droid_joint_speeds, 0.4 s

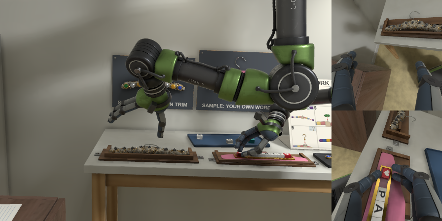R joints 1 -20 96 45 -93 -4, 348 -66 41, 46 59 -67, 88 -41 25, 22, tips 0 -20 146, 12 19 147, -12 19 147. L joints 39 -14 118 36 -112 15, 415 339 169, 65 -2 -76, -45 -82 -36, 126, tips 0 75 145, 12 -74 147, -12 -74 147. Torso joints 773. Base. Camera -402 922 422, 75 -63 -20, -64 -77 4

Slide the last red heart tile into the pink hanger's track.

[-0.20, 0.05, -0.03, 0.05, 0.13, 0.15, 0.82, 0.000, 0.000, 0.000, 0.000, 0.000, 0.000, 0.000, 0.000, 0.000, 0.00, 0.00, 0.00, 0.00, 0.00, 0.00, 0.00, 0.000, 0.000, 0.000, 0.000, 0.000, 0.000, 0.000, 0.000, 0.000, 0.000, 0.000, 0.000, 0.000]
